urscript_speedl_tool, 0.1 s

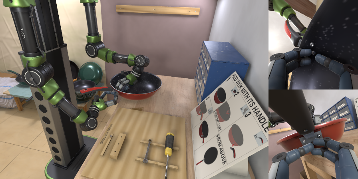R -98 510 859, 79 -34 51, 60 24 -77, 0, tips 0 -7 130, 12 8 131, -12 1 128. L -88 503 857, -67 44 -60, 12 86 50, 7, tips 0 13 129, 12 -12 131, -12 -11 130. Base. Camera 1439, 1 49 87, 100 -2 0

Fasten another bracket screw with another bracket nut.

speedl(in_tool([0.000, 0.000, 0.000, 0.00, 0.00, 0.00]), a=5) # right
rq_move(255) # right
set_thumb([0.000, 0.000, 0.000]) # right
set_index([0.000, 0.000, 0.000]) # right
set_middle([0.000, 0.000, 0.000]) # right
speedl(in_tool([0.006, 0.002, 0.012, 0.00, 0.00, 0.00]), a=5) # left
rq_move(245) # left
set_thumb([0.000, -0.011, -0.001]) # left
set_index([0.000, 0.018, -0.007]) # left
set_middle([0.000, 0.000, 0.000]) # left
set_base([0.000, 0.000, 0.00])
